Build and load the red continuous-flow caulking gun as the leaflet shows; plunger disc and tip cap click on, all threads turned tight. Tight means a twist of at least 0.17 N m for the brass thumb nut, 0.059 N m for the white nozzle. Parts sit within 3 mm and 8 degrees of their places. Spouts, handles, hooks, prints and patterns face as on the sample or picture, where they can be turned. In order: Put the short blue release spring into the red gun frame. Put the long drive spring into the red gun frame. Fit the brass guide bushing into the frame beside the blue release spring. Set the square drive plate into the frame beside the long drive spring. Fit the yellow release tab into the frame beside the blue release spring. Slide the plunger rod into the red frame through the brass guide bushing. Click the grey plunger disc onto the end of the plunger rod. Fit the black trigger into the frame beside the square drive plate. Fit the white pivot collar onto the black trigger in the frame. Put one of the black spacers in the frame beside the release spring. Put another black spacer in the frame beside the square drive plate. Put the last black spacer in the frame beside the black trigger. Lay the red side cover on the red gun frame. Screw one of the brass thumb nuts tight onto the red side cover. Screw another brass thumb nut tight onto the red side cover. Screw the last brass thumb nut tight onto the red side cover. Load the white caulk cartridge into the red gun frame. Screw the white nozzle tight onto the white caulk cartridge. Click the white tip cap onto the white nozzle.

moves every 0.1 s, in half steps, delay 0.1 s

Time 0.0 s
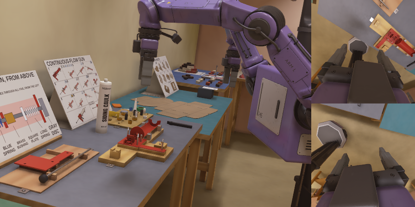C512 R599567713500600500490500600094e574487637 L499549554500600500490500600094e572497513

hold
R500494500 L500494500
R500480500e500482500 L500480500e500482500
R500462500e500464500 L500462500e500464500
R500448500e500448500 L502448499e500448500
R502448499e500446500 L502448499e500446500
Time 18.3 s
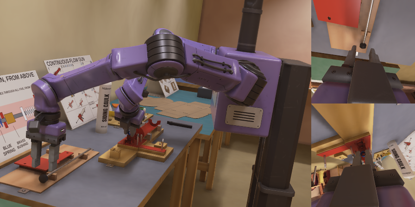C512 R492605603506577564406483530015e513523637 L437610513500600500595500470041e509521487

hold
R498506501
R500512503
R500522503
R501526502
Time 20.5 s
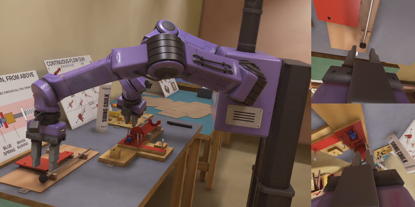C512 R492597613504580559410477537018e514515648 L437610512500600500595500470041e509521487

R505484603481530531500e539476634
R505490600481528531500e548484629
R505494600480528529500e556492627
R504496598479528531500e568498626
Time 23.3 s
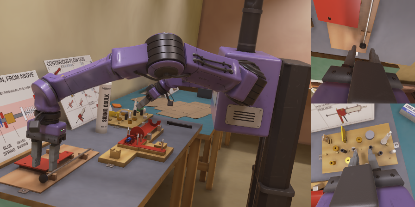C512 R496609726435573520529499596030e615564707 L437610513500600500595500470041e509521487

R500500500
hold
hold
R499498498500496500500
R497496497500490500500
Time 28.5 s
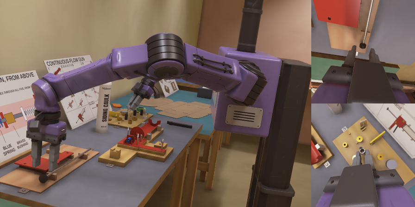C512 R486607714455579460431497572015e592549719 L437610513500600500595500470041e509521487

R511464416539490478500
R511472410539490478500
R511478407537490479500
R511482407537490479500
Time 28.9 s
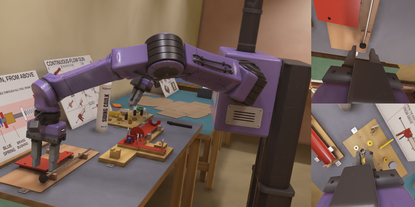C512 R488600700467592477426490567015e590545719 L437610513500600500595500470041e509521487

R510486406538490477500
R512488405538490477500
R512492405538492477500
R512494405539492478500
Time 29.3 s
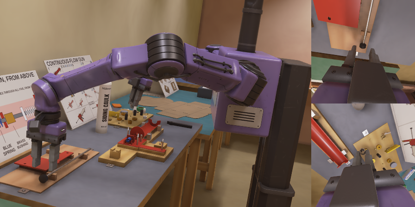C512 R490598684480598498421486559015e576532719 L437610513500600500595500470041e509521487

R513496406539492478500
R513496406537490479500
R513498406537490479500
R512498405539490478500
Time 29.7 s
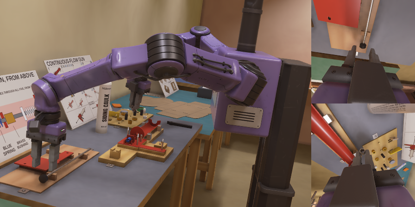C512 R492597668493598520416483552015e554514709 L437610513500600500595500470041e509521487

R512500405539490478500e378444359
R510502403539490478500e392462351
R512504405537490479500e406480346
R513506406537490479500e421492342
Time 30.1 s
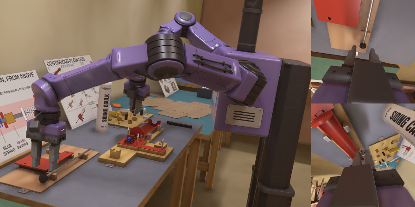C512 R494597652503591542411484543015e533503687 L437610513500600500595500470041e509521487

R511506407537490479500e435504341
R513508409535490479500e449516342
R511510410532492482500e463526352
R512512414527494485500e477530369
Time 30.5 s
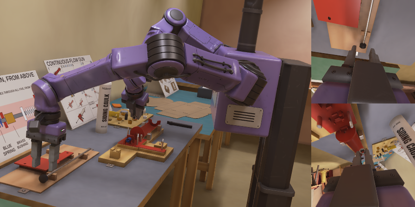C512 R496598636511578562407486534015e521502659 L437610513500600500595500470041e509521487

R511512431519496489500
R507510452511496494500
R504506476
R502502490
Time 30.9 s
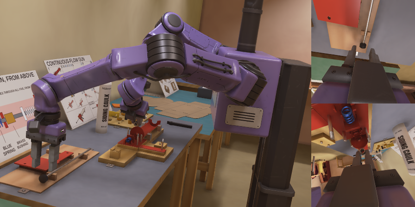C512 R497600623515568572405489530015e518507640 L437610512500600500595500470041e509521487

hold
R500500500
hold
hold
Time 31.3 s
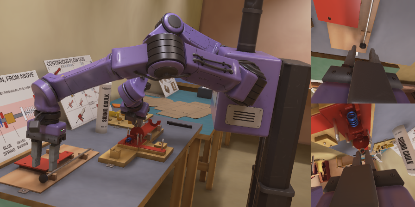C512 R498600622515568572405490529015e518508639 L437610513500600500595500470041e509521487

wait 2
R498498501
hold
R498500501
hold
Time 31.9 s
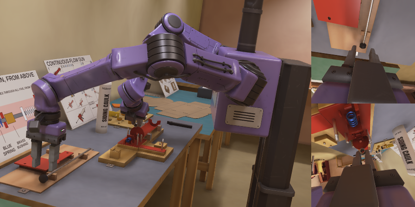C512 R497600622515568572405490529015e518508639 L437610513500600500595500470041e509521487

hold
R501506502496500501500
R501514502494500502500
R501528502494500502500
R501540502496500501500
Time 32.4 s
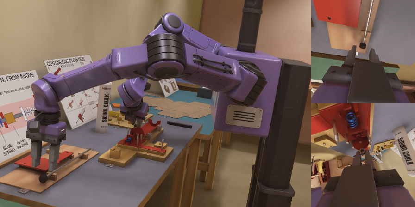C512 R497601622514569571405489529015e517508640 L437610512500600500595500470041e509521487

R501542502
R500538500e488528502
R500528500
R500518500
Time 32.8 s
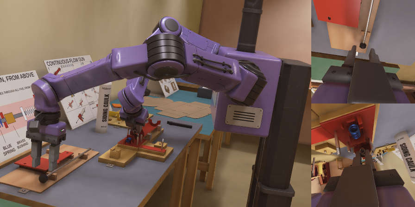C512 R497607622514570570405490530015e516512640 L437610513500600500595500470041e509521487

R500510500
hold
hold
hold
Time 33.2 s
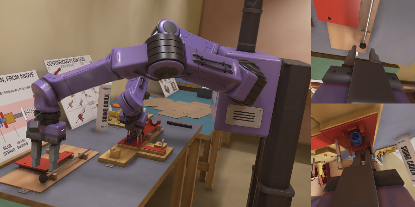C512 R497610622514570570405490530015e515514640 L437610513500600500595500470041e509521487

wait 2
R501500502500500500510
R500500500500500500503
R500494500
R500486500
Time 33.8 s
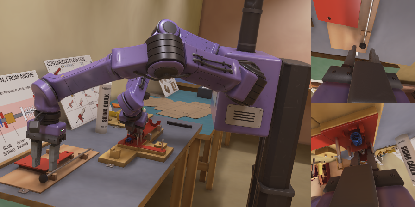C512 R497610622514570570405490530018e515514640 L437610513500600500595500470041e509521487

R501470502
R501452504
R498442520e516458526
R495442544502498499500e516458541
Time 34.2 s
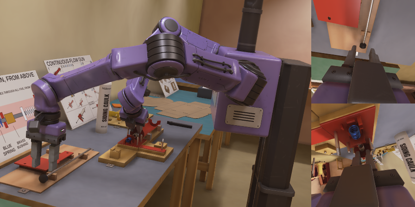C512 R497606622514571569405490530018e516511640 L437610513500600500595500470041e509521487

R492454575505496496500e514466561
R487468604506494495500e513474572
R484484622508492494514e512486581
R484492631509492492500e513494585
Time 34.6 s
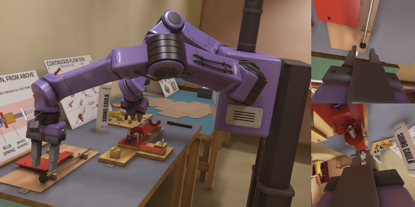C512 R496597633513569571404491527018e519504650 L437610512500600500595500470041e509521487

R484498631509492492500e515502584
R485502629509492492500e516506582
R485506629509490492500e518510581
R485510626509490492500e518516578
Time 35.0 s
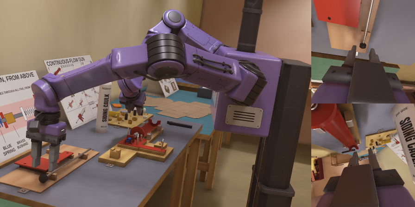C512 R493597655513565575403493523032e521504664 L437610513500600500595500470041e509521487

R485516626509490492500e520522574
R486524624509492492500e520528571
R486532618508492494500e518534566
R486542608508492494500e513542557
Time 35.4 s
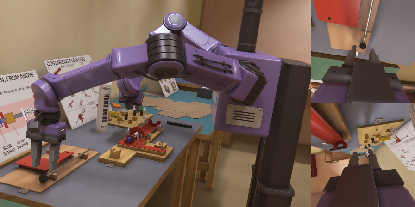C512 R491599676512561578402497517032e525507678 L437610513500600500595500470041e509521487

R489546587506492495500
R493542560
R496530532
R496516514
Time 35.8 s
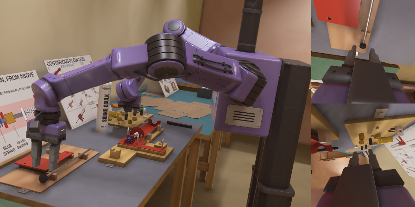C512 R489606693511558581401500513032e527514686 L437610513500600500595500470041e509521487

hold
hold
hold
hold
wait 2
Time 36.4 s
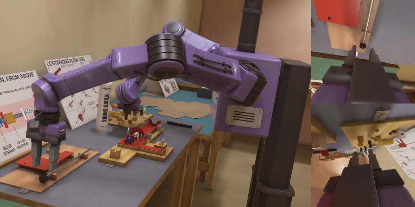C512 R489608694510558581401500513032e526515687 L437610513500600500595500470041e509521487

R500500497
hold
R502500499
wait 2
R500506500
R500516500
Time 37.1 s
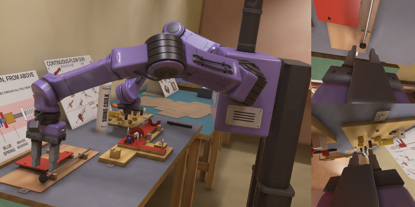C512 R489608694510558581401500513032e526515686 L437610513500600500595500470041e509521487

R502532499
R503542500e486530496
R501544502e486532496
R500538500e489532499
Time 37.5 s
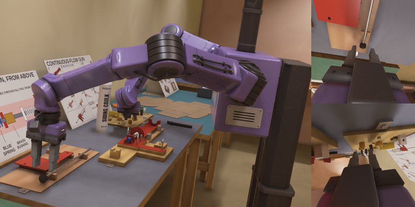C512 R489614694511557581401500513032e525518686 L437610513500600500595500470041e509521487

R500526500500500500500e492520496
R500516500
hold
hold
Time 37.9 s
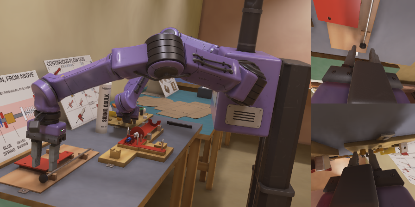C512 R489618694511557581401500513032e523522685 L437610513500600500595500470041e509521487

hold
R500500500500500500481
hold
hold
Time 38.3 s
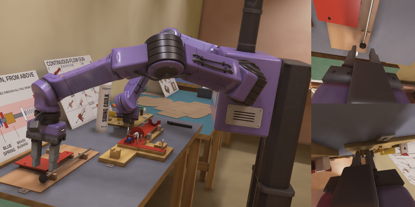C512 R489618694511557581401500513016e523522685 L437610513500600500595500470041e509521487

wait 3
R500492500500500500506
R502482499
R502460493496500501500
R503444485490500503500
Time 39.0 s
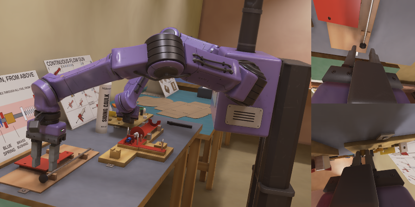C512 R489617694511557581401500513016e523521685 L437610513500600500595500470041e509521487

R502432467480502507500e540448529
R504434452471502509500e548454539
R504440437464502509500e549460537
R504450427459502510500e548470536
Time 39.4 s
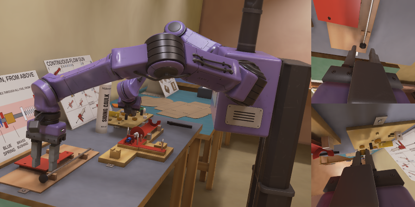C512 R489607689509566575401498513016e529513689 L437610513500600500595500470041e509521487

R503460419456502510500e542480532
R505468415456504510500e538486531
R505474412456504510500e531496528
R507480411458504512500
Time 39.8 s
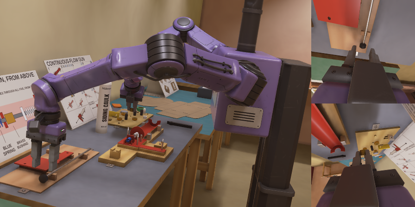C512 R490600676505582557401495515016e537509695 L437610513500600500595500470041e509521487

R507484408456502510500
R507488408455502511500
R506492407455502511500e520516525
R506494404455504511500e516524526
